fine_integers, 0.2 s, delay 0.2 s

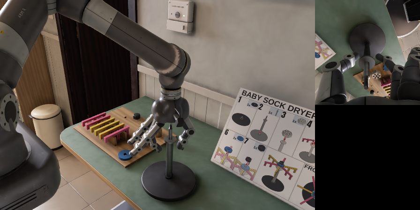R 517 -71 994, 0 -1 -100, -82 57 -1, 48, tips 0 -37 176, 30 120 161, 0 34 178, -30 120 161. Base. Camera -2 -524 1497, 63 62 -46, 70 -71 1
51704,-7054,99435,14532,-27820,129,4761,0,-3673,17561,3034,12005,16118,0,3418,17766,-3034,12000,16125,0,0,0

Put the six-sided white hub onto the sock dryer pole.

51712,-7017,103424,14595,-27783,140,6755,0,-4674,17561,3034,12579,15653,0,4420,17766,-3034,12406,15804,13,-1,3
